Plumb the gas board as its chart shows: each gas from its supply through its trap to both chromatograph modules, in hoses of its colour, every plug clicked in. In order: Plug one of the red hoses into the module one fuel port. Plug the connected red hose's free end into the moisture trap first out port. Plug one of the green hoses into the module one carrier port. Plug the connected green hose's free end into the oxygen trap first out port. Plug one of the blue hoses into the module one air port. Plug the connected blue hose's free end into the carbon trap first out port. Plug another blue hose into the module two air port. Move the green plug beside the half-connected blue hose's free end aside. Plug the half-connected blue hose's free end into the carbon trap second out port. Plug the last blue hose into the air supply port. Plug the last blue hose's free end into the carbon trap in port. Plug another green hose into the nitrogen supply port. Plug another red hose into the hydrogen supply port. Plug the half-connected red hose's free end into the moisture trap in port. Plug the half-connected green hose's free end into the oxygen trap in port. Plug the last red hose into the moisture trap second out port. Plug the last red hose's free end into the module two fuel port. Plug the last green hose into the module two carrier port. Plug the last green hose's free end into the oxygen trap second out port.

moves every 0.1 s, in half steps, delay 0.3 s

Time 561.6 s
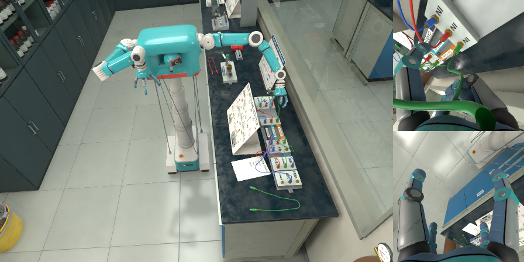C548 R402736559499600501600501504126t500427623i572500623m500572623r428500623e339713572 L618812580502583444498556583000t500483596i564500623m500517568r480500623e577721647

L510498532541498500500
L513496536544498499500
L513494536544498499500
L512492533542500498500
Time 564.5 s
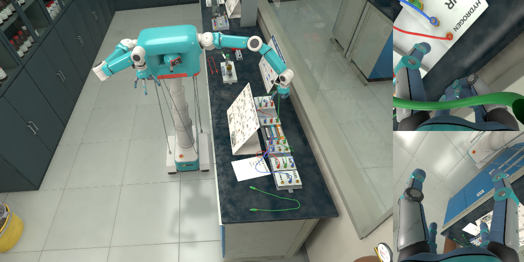C548 R402736559499600501600501504126t500427623i572500623m500572623r428500623e339713572 L625811602505599515496485599000t500483596i564500623m500517568r480500623e574721633

L498496504
Le505506515
Le507512520
Re500500500 Le505514519
L499496502e506512518
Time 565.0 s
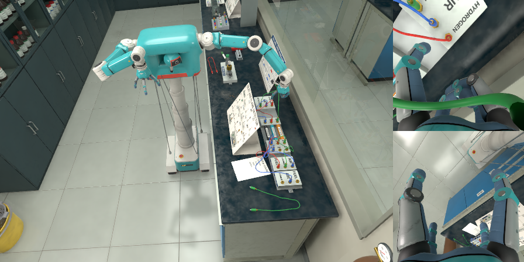C548 R402736559499600501600501504126t500427623i572500623m500572623r428500623e339713572 L624812602505599515496485599000t500483596i564500623m500517568r480500623e574722634

Re500500500 Le504514517
hold
Le501516513
Le503518514
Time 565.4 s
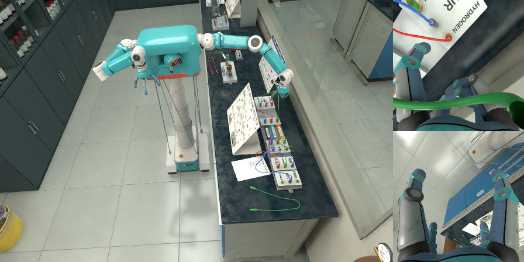C548 R402736559499600501600501504126t500427623i572500623m500572623r428500623e339713572 L624811602505599515496485599000t500482596i564500623m500517568r480500623e575725638

Re500502500 Le503526523
L499496502e505536530
Le503530525
Le502524516
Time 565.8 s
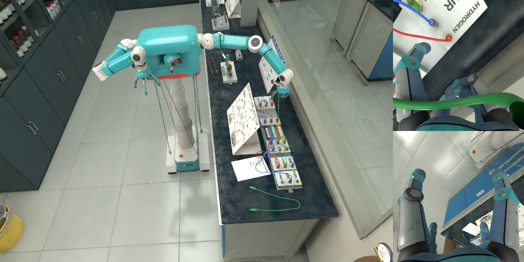C548 R402736559499600501600501504126t500427623i572500623m500572623r428500623e339713572 L624811602505599515496485599000t500482596i564500623m500517567r480500623e576726639

Le501522513
Le498520514
Le500524511
Le498526510
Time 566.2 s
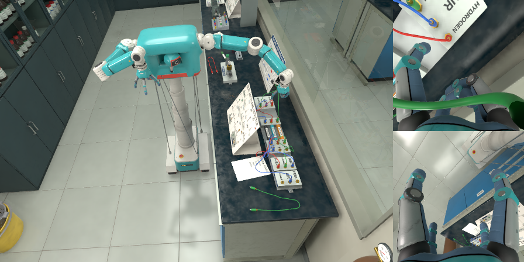C548 R402736559499600501600501504126t500427623i572500623m500572623r428500623e339714572 L624812602505599515495485599000t500482596i564500623m500517568r480500623e576733643

Le499524508
Le497526507
Le494532508
Le495528507
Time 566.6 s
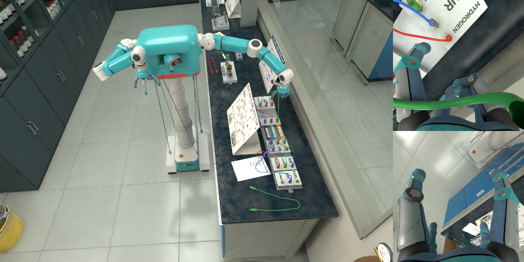C548 R402736559499600501600501504126t500427623i572500623m500572623r428500623e339714572 L625811602505599515495485599000t500483596i564500623m500517568r480500623e575738645

L500496500e492530503
Le491530501
Le492528499
Le489530500
